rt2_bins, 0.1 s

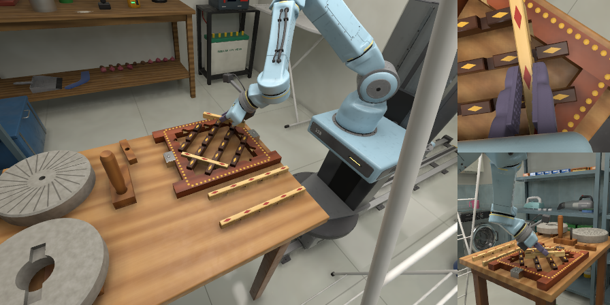R 565 -136 77, 49 -51 -71, -71 -70 1, 11. Base. Camera 853 411 492, -36 -63 -68, -89 45 6

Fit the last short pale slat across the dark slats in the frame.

0 128 128 123 128 128 128 254 128 128 128
